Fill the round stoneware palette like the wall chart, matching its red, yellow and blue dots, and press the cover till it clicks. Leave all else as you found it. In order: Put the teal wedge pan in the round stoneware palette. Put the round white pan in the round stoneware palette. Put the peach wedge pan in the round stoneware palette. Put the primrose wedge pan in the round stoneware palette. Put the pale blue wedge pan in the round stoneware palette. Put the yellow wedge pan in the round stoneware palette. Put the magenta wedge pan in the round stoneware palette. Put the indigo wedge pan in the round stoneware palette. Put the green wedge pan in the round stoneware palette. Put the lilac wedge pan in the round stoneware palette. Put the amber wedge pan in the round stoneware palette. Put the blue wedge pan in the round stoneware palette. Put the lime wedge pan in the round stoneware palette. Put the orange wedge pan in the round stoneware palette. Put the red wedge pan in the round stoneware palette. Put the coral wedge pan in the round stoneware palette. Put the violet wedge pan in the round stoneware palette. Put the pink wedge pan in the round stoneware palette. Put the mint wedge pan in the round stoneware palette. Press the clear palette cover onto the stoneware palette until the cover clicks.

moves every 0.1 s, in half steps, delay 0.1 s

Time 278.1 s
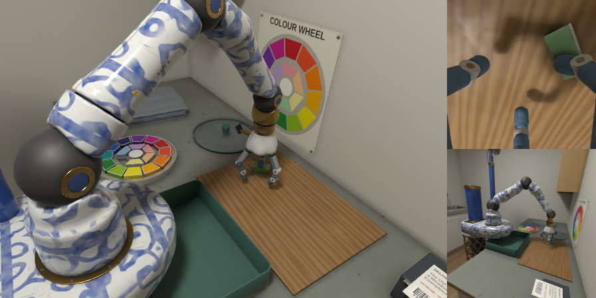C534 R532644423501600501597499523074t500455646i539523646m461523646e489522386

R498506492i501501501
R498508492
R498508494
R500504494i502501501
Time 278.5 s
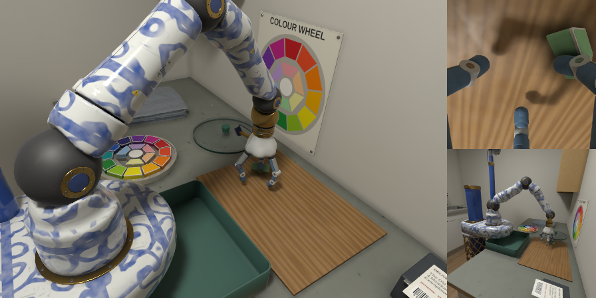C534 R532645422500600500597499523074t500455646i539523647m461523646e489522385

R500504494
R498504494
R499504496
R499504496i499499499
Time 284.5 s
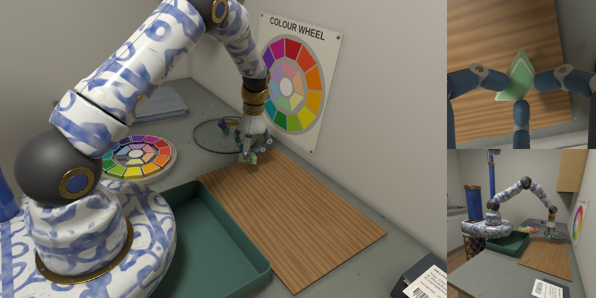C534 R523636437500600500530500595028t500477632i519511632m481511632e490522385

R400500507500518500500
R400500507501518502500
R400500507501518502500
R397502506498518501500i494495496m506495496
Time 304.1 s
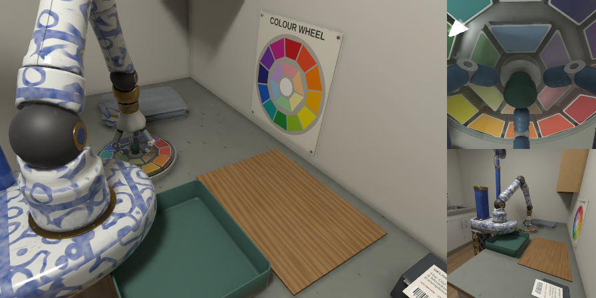C534 R434643452500600500579500562046t500468633i527516632m474515632e430510414

R499436498m499501500
R499436496i501500500
R500438494
R500440494
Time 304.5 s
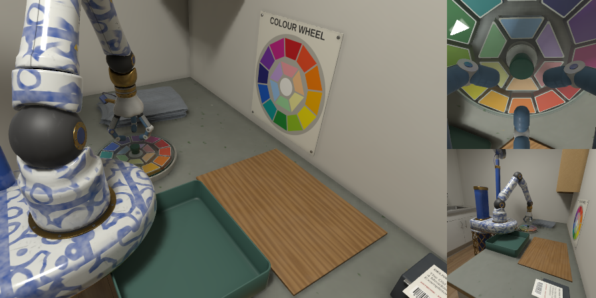C534 R433630452500600501579500562047t500468632i527516632m473516633e430502405

R500446494
R501452496
R501460496
R501468496
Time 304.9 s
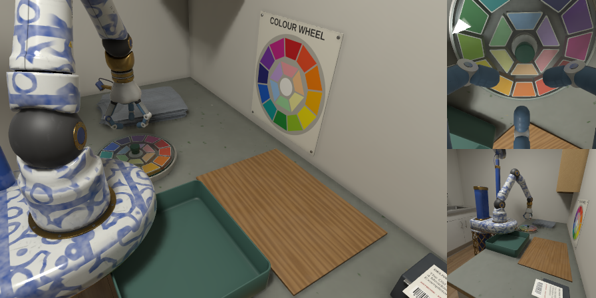C534 R433619451500600500579500562047t500468632i527516632m473516633e430496396

R501478496
R499486498
R500492500
hold
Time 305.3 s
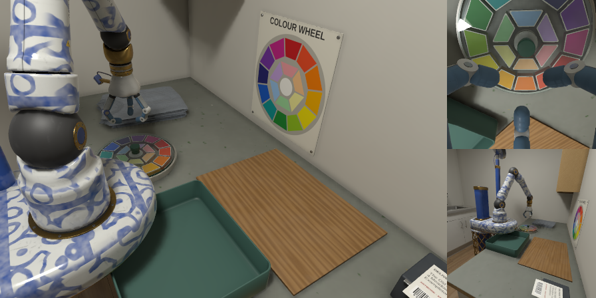C534 R433614450500600500579500562047t500468632i527516632m473516633e429494393

hold
hold
hold
hold
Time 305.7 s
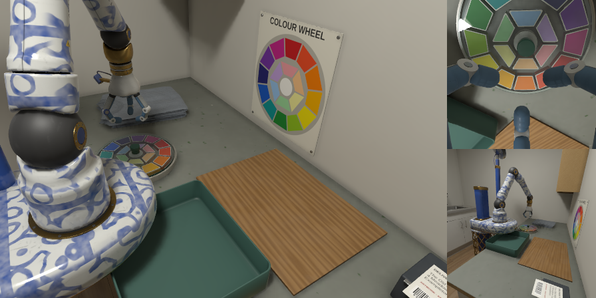C534 R433614450500600500579500562047t500468632i527516632m473516633e429494392

hold
hold
hold
hold
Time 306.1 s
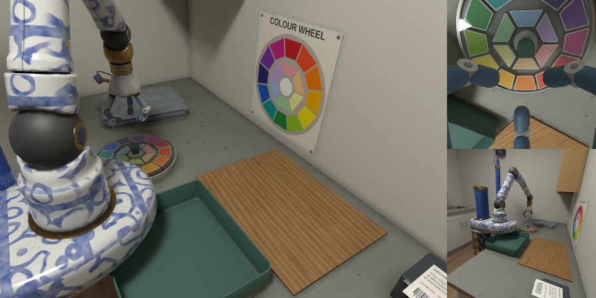C534 R433614450500600500579500562047t500468632i527516632m473516633e429494392

done
